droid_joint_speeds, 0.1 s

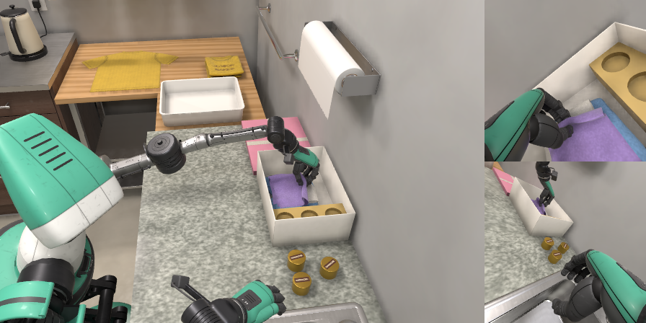R joints 136 73 -84 102 109 -67 -3, 585 -258 131, 14 16 -98, 79 57 21, 43, tips 15 18 124, 21 76 126, 4 76 125, -12 77 122, -28 79 109. L joints 129 9 -96 22 92 -70 13, 813 183 69, -3 0 -100, -100 1 3, 0, tips 15 -39 124, 21 -54 125, 4 -55 125, -12 -49 122, -28 -52 109. Torso joints 73. Base. Camera 498 -669 890, 11 76 -64, 99 -13 0

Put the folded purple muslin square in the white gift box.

[-0.01, 0.01, 0.00, -0.01, 0.01, 0.00, -0.02, 0.55, 0.000, 0.000, 0.000, 0.000, 0.000, 0.000, 0.000, 0.000, 0.000, 0.000, 0.000, 0.000, 0.000, 0.000, 0.000, -0.08, -0.28, 0.06, -0.54, 0.03, 0.05, -0.27, 1.00, 0.000, 0.000, 0.000, 0.000, 0.000, 0.000, 0.000, 0.000, 0.000, 0.000, 0.000, 0.000, 0.000, 0.000, 0.000, 0.000, 0.000, 0.000, 0.00]
